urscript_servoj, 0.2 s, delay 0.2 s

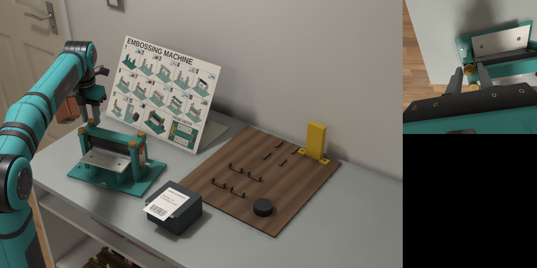R joints -9 -5 98 0 86 -165, 604 86 164, 0 0 -100, -11 -99 0, 32. Base. Camera -660 -690 1117, 77 26 -58, 29 -96 -3
servoj([-0.1575, -0.0815, 1.7107, -0.0009, 1.5056, -2.8749])
rq_move(180)
set_base([0.000, 0.000, 0.0000])

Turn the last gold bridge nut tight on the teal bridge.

servoj([-0.1584, -0.0808, 1.7082, -0.0005, 1.5090, -2.8665])
rq_move(254)
set_base([0.000, 0.000, 0.0001])
